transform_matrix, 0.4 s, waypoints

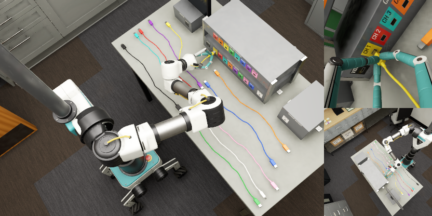R 677 29 54, 85 3 -53, -53 -2 -85, 5, tips 0 -3 196, 11 4 198, -11 4 199. Base. Camera 144 -611 1428, 11 38 -92, 79 -60 -15
matrix: 0.035 -0.533 0.845 0.677 -0.999 -0.022 0.027 0.029 0.005 -0.846 -0.533 0.054; gripper: 0.005; thumb: 0.000 -0.003 0.196; index: 0.011 0.004 0.198; middle: -0.011 0.004 0.199
base: 0.000 0.000 0.000

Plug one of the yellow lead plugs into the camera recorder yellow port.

matrix: 0.034 -0.533 0.845 0.686 -0.999 -0.022 0.026 0.028 0.005 -0.846 -0.533 0.054; gripper: 0.019; thumb: 0.000 0.011 0.191; index: -0.016 -0.009 0.186; middle: 0.016 -0.009 0.186
